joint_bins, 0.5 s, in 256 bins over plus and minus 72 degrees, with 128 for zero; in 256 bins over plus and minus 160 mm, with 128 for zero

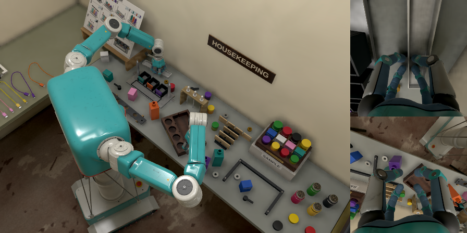R joints 82 86 -63 124 107 -93 -28, 363 -321 269, -1 -1 -100, 7 100 -1, 35, tips 0 -24 123, 24 0 123, 0 24 123, -24 0 123. L joints 78 55 -101 74 -79 59 103, 532 356 17, 0 0 -100, 30 95 0, 20, tips 0 17 123, 17 0 123, 0 -16 123, -17 0 123. Torso joints 437. Base. Camera -87 -869 1545, 30 47 -83, 88 -48 4

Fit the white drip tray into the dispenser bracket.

128 128 128 128 128 128 128 71 128 128 128 128 128 128 128 128 128 128 128 128 128 128 128 128 128 128 128 19 128 124 129 124 128 128 128 132 128 132 128 128 128 128 128 128
